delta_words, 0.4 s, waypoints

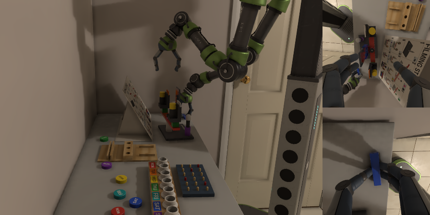R 162 561 1747, 0 100 0, 99 0 16, 13, tips 0 -16 145, 12 14 146, -12 14 146. L 33 211 1416, 0 100 0, -100 0 -8, 79, tips 0 49 146, 12 -47 147, -12 -47 147. Base. Camera 578, 1 28 96, 100 -2 0

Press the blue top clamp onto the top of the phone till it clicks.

R left 3 up 23 near 2 close 13t500534479i500471484m500471485 L right 0 open 1t500500500i500499500m500499500 B500500500
